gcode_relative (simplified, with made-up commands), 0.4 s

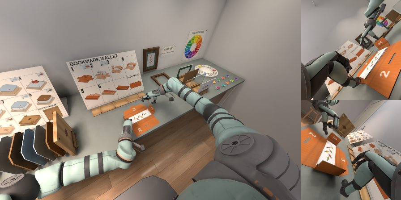R 539 -321 41, 13 31 -94, 38 86 34, 36, tips 13 6 93, 13 72 94, 5 37 62. L 453 -153 45, 62 -29 -73, -65 31 -69, 2, tips 13 -14 104, 16 -27 66, 5 -30 61. Base. Camera 126 -47 578, 57 -41 -72, -53 -85 6

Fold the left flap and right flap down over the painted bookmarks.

T1 G91 G1 X0.5 Y-0.7 Z0.9
T2 G91 G1 X27.4 Y28.7 Z0.4 A-0.2 B-0.2 C-0.1 S1.5
